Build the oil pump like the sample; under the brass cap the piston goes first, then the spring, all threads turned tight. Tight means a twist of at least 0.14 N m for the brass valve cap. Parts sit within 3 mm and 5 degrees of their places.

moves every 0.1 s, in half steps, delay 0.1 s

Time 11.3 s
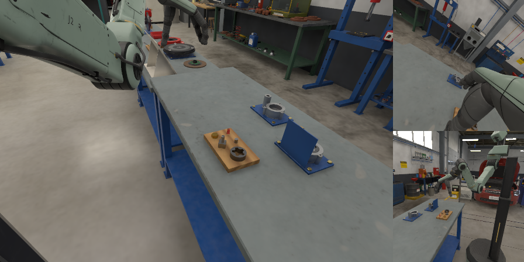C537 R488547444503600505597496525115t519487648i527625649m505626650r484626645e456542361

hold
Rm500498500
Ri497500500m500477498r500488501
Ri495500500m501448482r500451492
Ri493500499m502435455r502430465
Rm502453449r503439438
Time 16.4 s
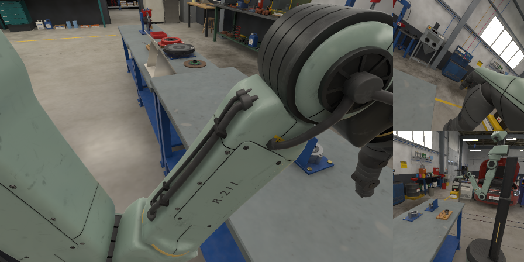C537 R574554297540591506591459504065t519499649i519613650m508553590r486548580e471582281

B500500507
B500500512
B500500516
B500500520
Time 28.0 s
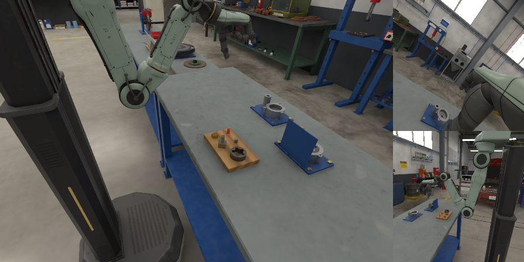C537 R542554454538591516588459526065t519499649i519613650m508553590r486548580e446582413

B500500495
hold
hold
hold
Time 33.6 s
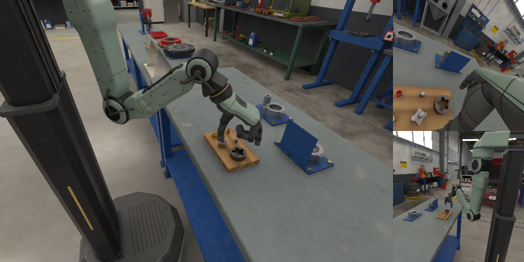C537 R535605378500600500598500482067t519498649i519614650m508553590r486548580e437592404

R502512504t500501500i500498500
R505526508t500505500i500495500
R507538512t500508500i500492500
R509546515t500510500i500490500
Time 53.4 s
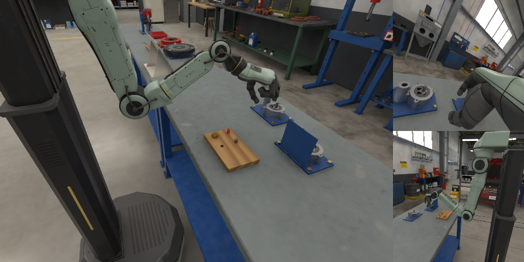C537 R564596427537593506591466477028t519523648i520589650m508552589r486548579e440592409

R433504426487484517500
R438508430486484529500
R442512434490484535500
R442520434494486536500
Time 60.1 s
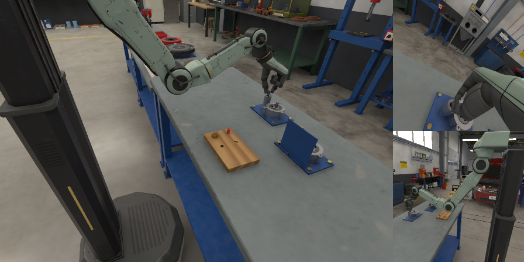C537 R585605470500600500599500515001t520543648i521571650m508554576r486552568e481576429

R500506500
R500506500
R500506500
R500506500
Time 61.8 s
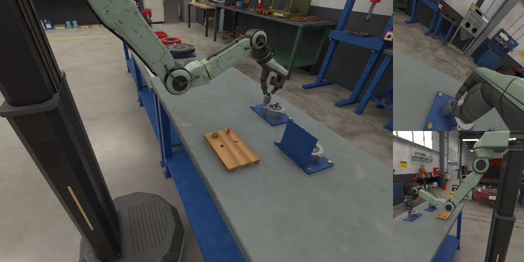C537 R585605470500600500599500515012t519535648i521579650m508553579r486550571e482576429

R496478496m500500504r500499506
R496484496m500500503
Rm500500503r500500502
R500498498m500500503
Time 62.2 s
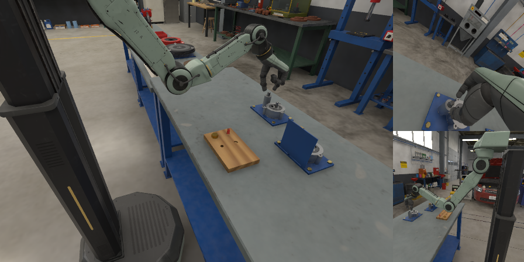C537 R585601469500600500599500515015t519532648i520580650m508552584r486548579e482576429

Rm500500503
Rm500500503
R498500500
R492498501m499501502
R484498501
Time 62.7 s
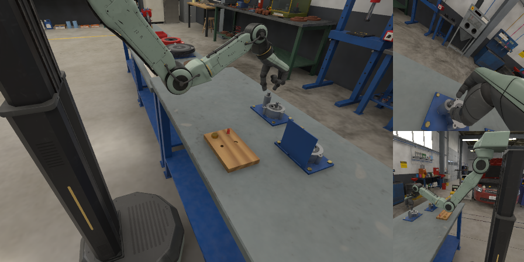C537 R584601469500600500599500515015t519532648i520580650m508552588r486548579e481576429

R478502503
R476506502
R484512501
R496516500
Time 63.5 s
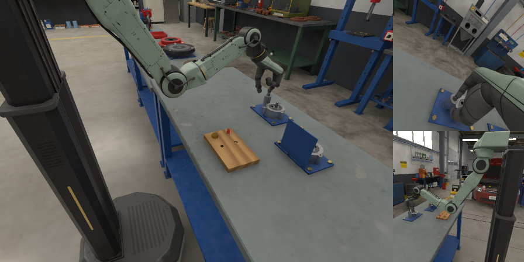C537 R580604470500600500599500515015t519532648i520580650m508552589r486548579e477579428

R500518498
R500520498
R500520498i499501501
R500516500
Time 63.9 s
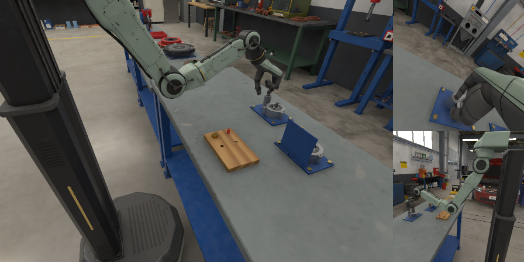C537 R579608470501600500599499515015t519532648i521580650m508552589r486548579e476579427

R500510500
hold
hold
R500488498t500498500i499502500
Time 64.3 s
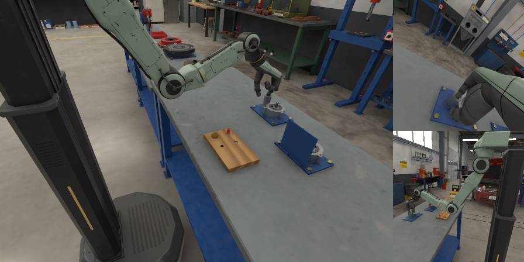C537 R579609470501600500599499515015t519532648i520580650m508552589r486548579e476580427

R494470494500500500500t500495500i499507500
R479458477502500494500t500492500i499508499
R461458455505502488500i499506499
R448468441507502480500i500502500
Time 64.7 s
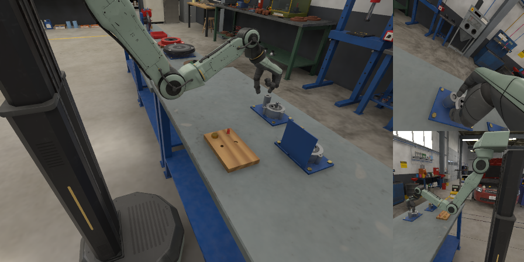C537 R577602466504600501599496515025t519526648i519587650m508553589r486548579e471582424

R440480434510502475500
R438490430508502472500
R438494432508502472500
R438498430505502478500
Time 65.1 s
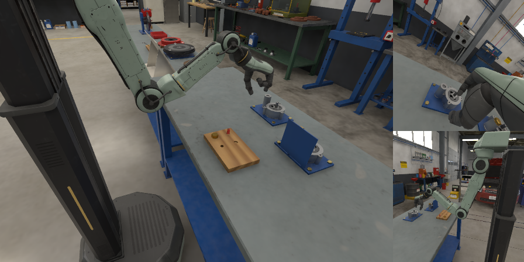C537 R564598452523597508596476512027t519524648i520588650m508552589r486548579e448591413

R434500428501504484500
R437500426498504498500
R439502424493504516500
R443508424490504527500
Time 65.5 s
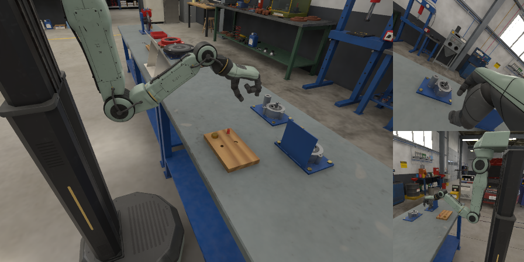C537 R550597436530595508595469510028t519524648i520588650m508552589r486548579e431593407

R445512426490504533500
R444516430492502534500
R448522435494502528500
R457532445495502522500
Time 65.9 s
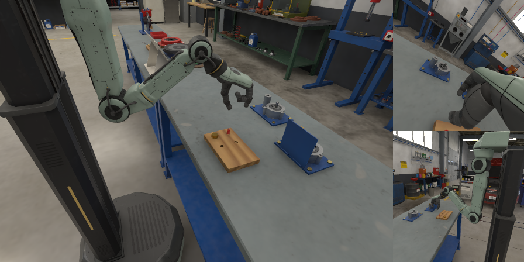C537 R537600420509600502599491509028t519524648i520588650m508552589r486548579e430593407

R470540462497502514500
R483542479
R495536492
R498524498498500502500
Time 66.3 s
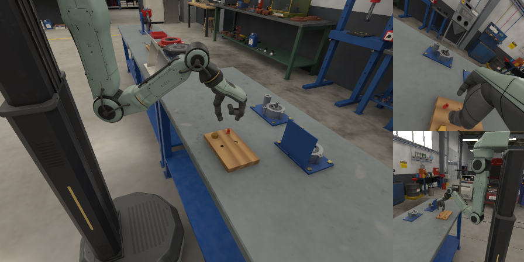C537 R531609412501600501600499508028t519524648i520588650m508552589r486548579e425593407

R500510500
hold
hold
R502508504t500502501i500497500
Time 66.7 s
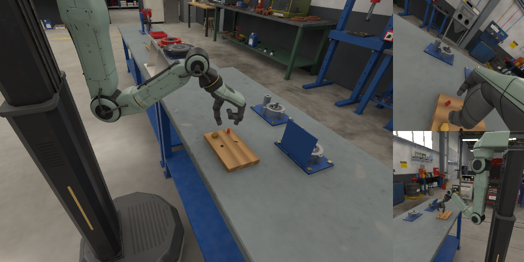C537 R531611412500600500600500508028t519524648i520588650m508552589r486548579e425593407

R506518506t500506500i500494500
R508524506t500509500i500491500
R508528506t500511500i501489500
R506528506t500511500i501489500
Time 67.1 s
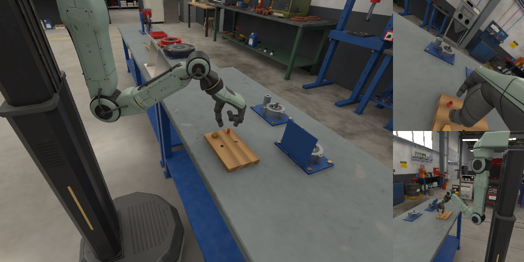C537 R532615413500600500600500508018t519530649i520582650m508552589r486548579e424593407

R502524504t500510500i501493500
R500518502t500504500i501494500
R500514500t500504500i500495500
R500510500t500502499i500496499
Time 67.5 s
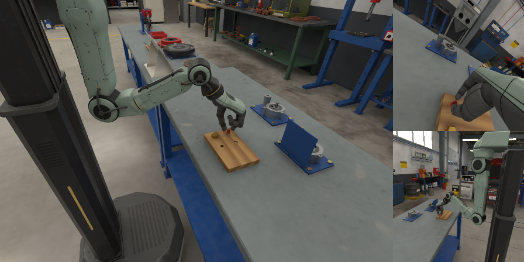C537 R533620414500600500600500508003t519540649i521572651m508552589r486548579e423592407

R500506500t501507498i501493498m500500497r500500498
R500504500t501509497i502491497m501500496r500500496
hold
Rm500500496r500500496
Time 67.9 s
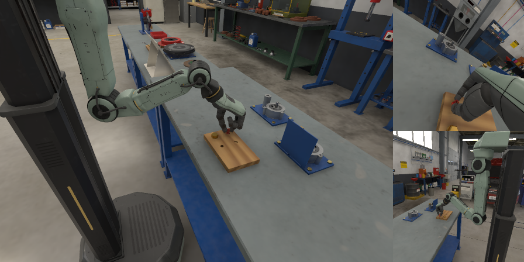C537 R533621414500600500600500508000t519543648i522569650m508553586r486549577e422592407

Rm500500496r500500497
Rm500500496r500500497
Rm500500496r500501497
hold
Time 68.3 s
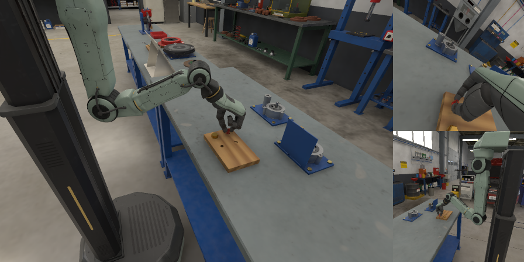C537 R533621414500600500600500508000t519543648i522569650m508553582r486549573e422592407

Rm500500496r500501497
hold
Rm500501497r500501497
R500498500
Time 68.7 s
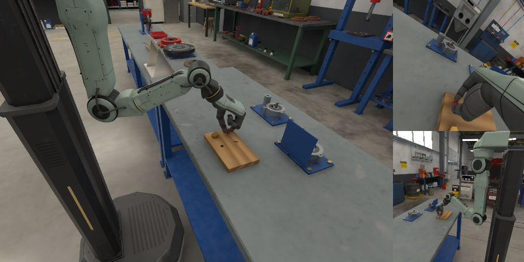C537 R533621414500600500600500508000t519543648i522569650m508553578r486550569e422592407

R500484500
R502464502
R504442504500500494500
R507426508501500488500
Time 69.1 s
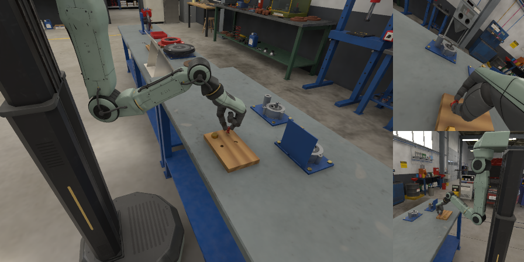C537 R533616414501600500600499508000t519543648i522569650m508554576r486551568e424593407

R519420523503498480500
R532424540504496474500
R545440553506498470500
R554458562508498468500
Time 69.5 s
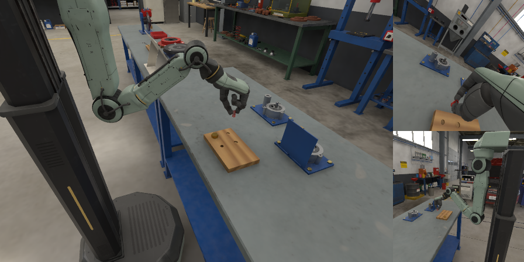C537 R539599421518598502598482509000t519543648i522569650m508554576r486551568e427593406

R558472568510496471500
R562482570510496475500t502508498m500500499r500501499
R568490572507496488500
R570498573502496502500
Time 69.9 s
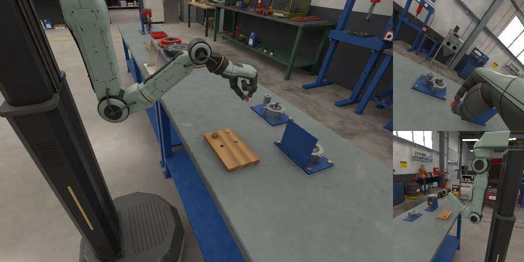C537 R553593436536593508593463510000t519543648i522569650m508554576r486551567e435593408

R570500571499496514500
R570502569497496522500
R568504566494498526500
R564506566492498528500
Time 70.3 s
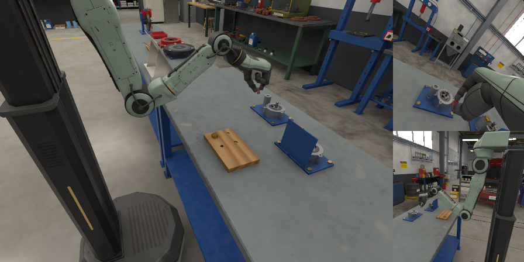C537 R568593452524597507596475513000t520543648i522569650m508554576r486552567e459588417

R562508564492498528500
R562514562492498526500
R555522554493498518500
R540530541495498510500
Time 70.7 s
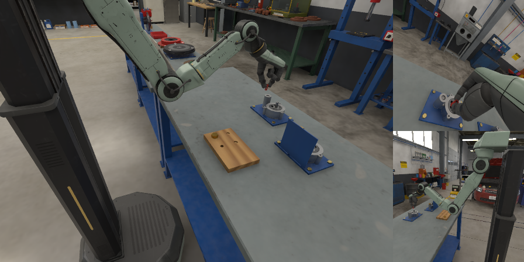C537 R581596466503600501599497515000t520543648i522569650m508554575r486552567e481577428

R522534525
R507532510
R500526500
hold
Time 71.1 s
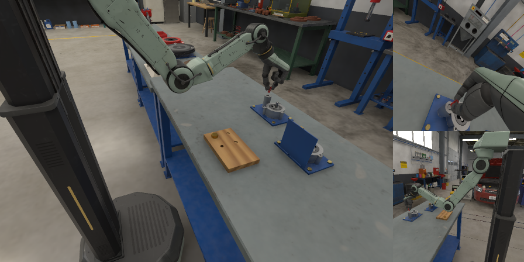C537 R586603471500600500599500515000t520543648i522569650m508554575r486552567e482575429

R500502500500500500500
R500500500
hold
R500502498t503512497i501488496m500500501r500500501
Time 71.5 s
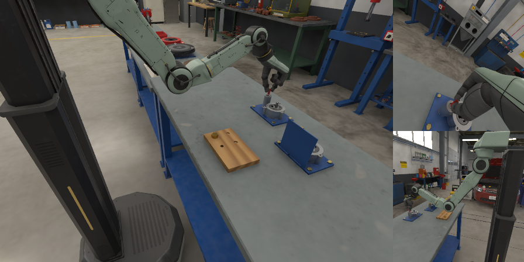C537 R586604470500600500599500515000t520543648i522569650m508554575r486552567e482576429

R500504498t503515495i502485494
R500506498
R500508500t502516495i503485495
R500508500m500500499
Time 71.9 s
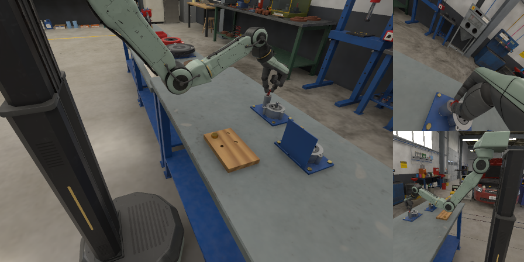C537 R586605470500600500599500515000t521543648i522568649m508554576r486552568e482576429

R500508500i502485495
R500508500
R500508500
R498510500
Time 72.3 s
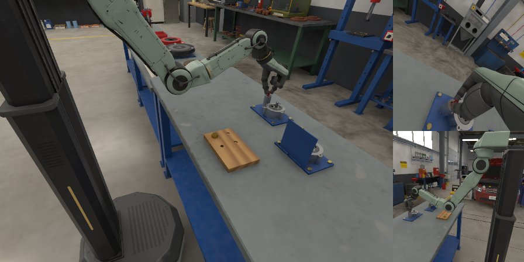C537 R586606470500600500599500515000t521543648i522568650m508554575r486552568e481576429

R498512500
R500512500
R500508500
hold
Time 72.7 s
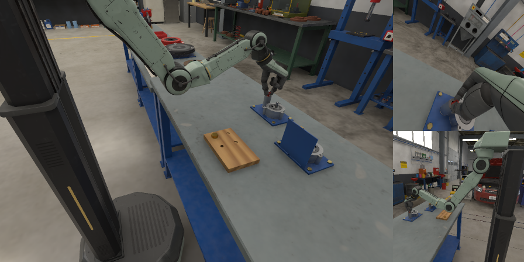C537 R586608470500600500599500515000t521543648i522568650m508554575r486552568e481576429

hold
R498502500t501508498i501492498
Rt500501500i500500501
R500502500t500499500i500501500
hold
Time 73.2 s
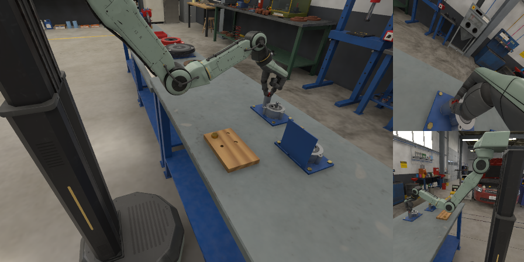C537 R586608470500600500599500515001t521542649i521570651m508554575r486552568e481576429

Rt500499500i500500499
Rt500499500i500501500
R500496500t500495500i499505500m500500501r500500501
R500494500t500491499i499510499m500500502r500498505
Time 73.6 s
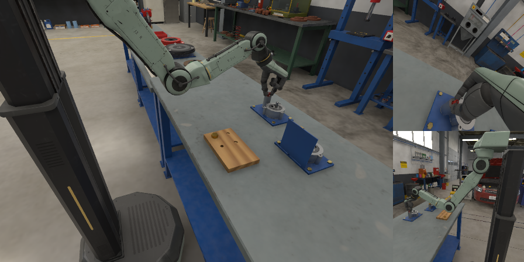C537 R586608470500600500599500515004t520540649i521571650m508554575r486552568e481576429

R500490500t500492500i499509500m500499508r500499506
R500484500t499496500i499505500m500499506r500499506
R498478498m500499509r500499506
R496474496r500498505
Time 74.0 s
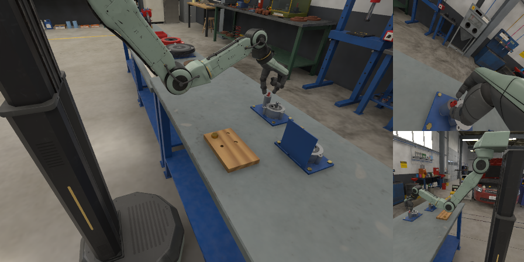C537 R586605470500600500599500515015t520532649i520580650m508552583r486550575e482576429

R496478496m500500506r500499504
R496484496
hold
Rm499500501r500500501
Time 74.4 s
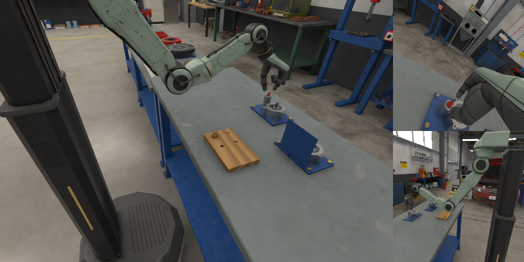C537 R585601469500600500599500515014t519533649i520580650m508552589r486549579e482576429

hold
hold
R492498499
R484498501
R478502501
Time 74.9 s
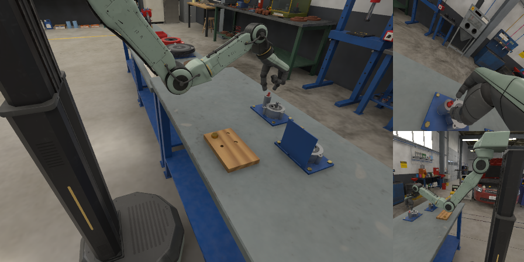C537 R584601469500600500599500515014t519533649i520580650m508552589r486549580e481576429

R476508500
R484514501
R496516502
R500516500
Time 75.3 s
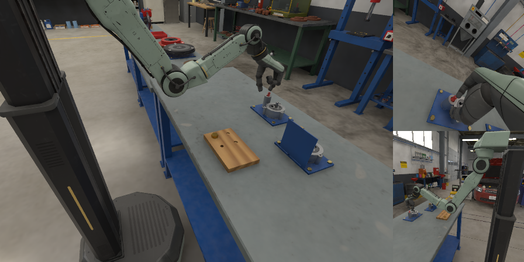C537 R580603469500600500599500515014t519533649i520580650m508552589r486549580e478578428

R500516500
R498516500
R498518498i500501500
R500520498
